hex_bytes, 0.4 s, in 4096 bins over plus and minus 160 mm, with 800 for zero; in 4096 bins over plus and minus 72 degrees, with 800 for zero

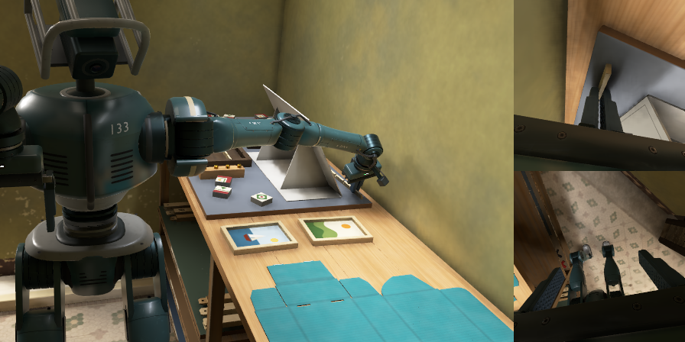R -343 414 709, 0 100 0, -95 0 -30, 110. L 379 691 1583, -1 87 49, -91 20 -36, 5. Base. Camera 1590, 3 38 92, 100 -8 0

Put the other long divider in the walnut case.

80080080080080080000084081B6E7814809825FFF800800800
